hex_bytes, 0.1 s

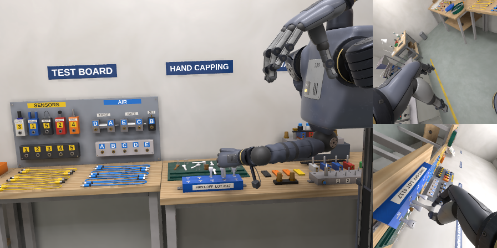R 142 396 1345, -5 30 95, -100 0 -5, 7, tips 15 30 125, 16 59 126, 7 45 63, -10 43 56, -22 42 51. L 213 20 635, 0 100 0, 100 0 2, 96, tips 15 12 123, 21 -106 124, 4 -106 125, -13 -107 122, -28 -104 102. Base. Camera 505, -1 17 99, 100 4 0

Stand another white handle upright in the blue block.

8118097FA81380D81FFEB800800800800800800800800800800800800800800800800800800800800800000800800800800800800800800800800800800800800800800800800
